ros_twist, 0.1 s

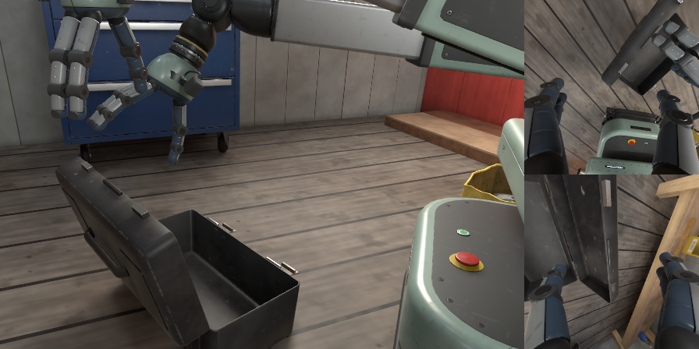R 728 141 408, 33 46 -83, 38 74 56, 126, tips 0 -75 145, 12 74 146, -12 74 147. L 664 267 512, 0 0 -100, 14 -99 0, 126, tips 0 75 145, 12 -74 147, -12 -74 147. Camera 300 659 613, 35 -86 -38, -92 -38 3

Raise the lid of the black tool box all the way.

finished: true
